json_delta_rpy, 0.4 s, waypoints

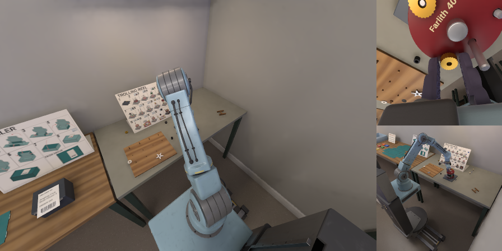R 547 -232 916, 0 0 -100, -63 -77 0, 25. Base. Camera 5 135 1511, 57 -44 -70, -61 -79 0

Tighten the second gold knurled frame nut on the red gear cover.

{"arm": {"position": {"x": -10.3, "y": 2.3, "z": -0.1}, "rotation": {"roll": 0.0, "pitch": 0.0, "yaw": 52.3}}, "base": {"forward": 0.0, "left": -0.1, "turn_left": 0.0}}
